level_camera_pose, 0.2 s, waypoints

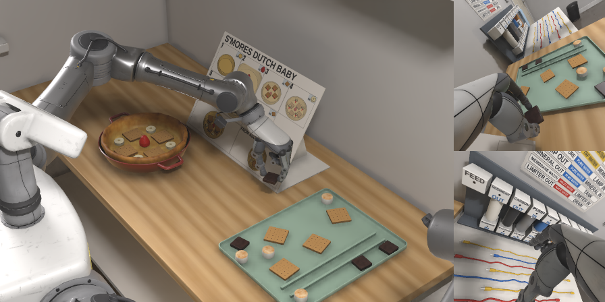R 437 926 851, 0 100 0, 97 0 24, 104, tips 9 -10 133, 25 112 135, 7 113 135, -11 113 131. L 97 1061 1426, 1 100 0, -87 0 49, 17, tips 15 -27 134, 16 -74 135, 7 -47 76, -11 -44 68. Base. Camera 1163, -1 57 82, 100 1 0
R609731463500600500597500524104t500500500i500500500m500500500r500500500 L524765606501600500413500549017t500500500i500500500m500500500r500500500 B500500500

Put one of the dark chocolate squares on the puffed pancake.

R609732463 L514765615500600500407499537002t499497499i500503499m500500501
